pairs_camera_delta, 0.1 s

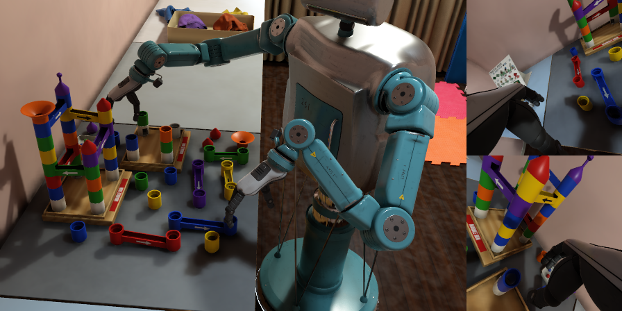R -344 -115 1506, -3 83 55, -96 13 -25, 57, tips 15 10 124, 21 83 125, 4 82 125. L 39 132 1128, -4 82 57, 86 -26 44, 96, tips 15 12 123, 21 -106 124, 4 -106 125. Base. Camera 1663, 4 -82 -57

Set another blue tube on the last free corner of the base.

R: position x=-9 y=-6 z=+8 rotation rx=+0.0 ry=+7.7 rz=+5.6 grip=-1 thumb thumb_x=+0 thumb_y=+0 thumb_z=+0 index index_x=+0 index_y=+0 index_z=+0 middle middle_x=+0 middle_y=+0 middle_z=+0 | L: position x=+0 y=+0 z=+0 | base forward=+0 left=+0 turn_left=+0.0
